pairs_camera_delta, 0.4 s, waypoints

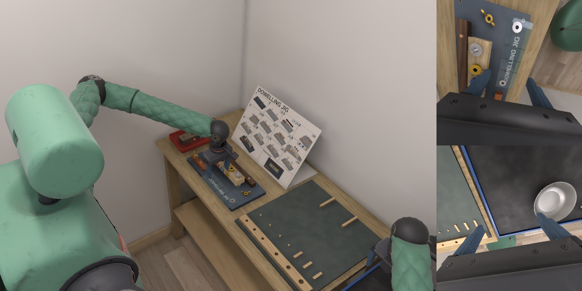R 492 387 1110, -1 76 64, 53 55 -65, 110. L 0 105 1568, 0 76 65, -83 37 -43, 76. Camera 1210, 1 -76 -65

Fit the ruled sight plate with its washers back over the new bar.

R: position x=+1 y=+0 z=+1 | L: position x=-2 y=+4 z=+3 rotation rx=-0.1 ry=+0.5 rz=+1.0
